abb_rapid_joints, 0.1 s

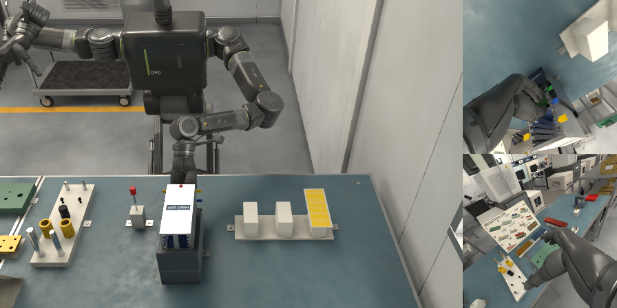R joints 88 102 -38 136 -104 83 -63, 377 -396 343, 69 36 -62, 44 -90 -2, 96, tips 15 -12 123, 21 106 124, 4 106 125, -13 107 122, -28 104 102. L joints 76 25 -71 91 31 -76 -118, 673 101 109, 99 -1 -10, 10 0 99, 15, tips 14 -32 124, 21 -62 125, 4 -62 125, -12 -63 122, -28 -66 110. Torso joints 227. Base. Camera 1498 210 966, -77 1 -64, 2 100 -1
T_ROB_R: MoveAbsJ [87.9,101.6,-38.0,136.3,-103.7,82.9,-62.6], vmax, fine, tool0;
T_ROB_R: g_MoveTo 96.0;
T_ROB_R: Set_thumb [14.9,-12.0,123.1];
T_ROB_R: Set_index [21.1,105.6,124.2];
T_ROB_R: Set_middle [3.9,106.3,125.3];
T_ROB_R: Set_ring [-12.6,106.7,121.6];
T_ROB_R: Set_little [-28.2,104.4,102.2];
T_ROB_L: MoveAbsJ [76.1,24.7,-70.9,90.6,30.9,-76.2,-118.1], vmax, fine, tool0;
T_ROB_L: g_MoveTo 14.5;
T_ROB_L: Set_thumb [14.3,-32.4,124.3];
T_ROB_L: Set_index [20.6,-61.9,125.3];
T_ROB_L: Set_middle [3.9,-61.9,125.2];
T_ROB_L: Set_ring [-12.0,-62.6,121.9];
T_ROB_L: Set_little [-28.0,-66.3,109.5];
Set_torso [227.5];
Set_base [0.0,0.0,0.0];

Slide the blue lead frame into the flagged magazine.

T_ROB_R: MoveAbsJ [87.9,101.6,-37.9,136.3,-103.6,82.9,-62.6], vmax, fine, tool0;
T_ROB_L: MoveAbsJ [75.3,26.3,-71.1,95.6,30.2,-78.8,-116.0], vmax, fine, tool0;
T_ROB_L: g_MoveTo 18.3;
T_ROB_L: Set_thumb [15.3,-29.0,126.1];
T_ROB_L: Set_index [20.6,-61.8,125.3];
T_ROB_L: Set_middle [3.8,-61.9,125.2];
T_ROB_L: Set_ring [-11.2,-62.2,122.1];
Set_base [0.1,0.1,0.0];
